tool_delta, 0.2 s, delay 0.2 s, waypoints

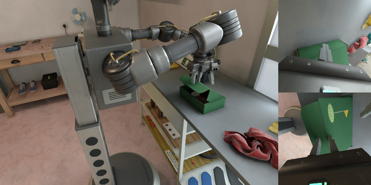R 288 489 881, -4 100 8, 92 1 39, 27. L 428 573 986, 6 84 -54, 22 -54 -81, 0. Base. Camera 654, -4 53 85, 100 7 0

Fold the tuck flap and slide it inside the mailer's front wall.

R500500500499500499499 L502511515500501500500 B500500500
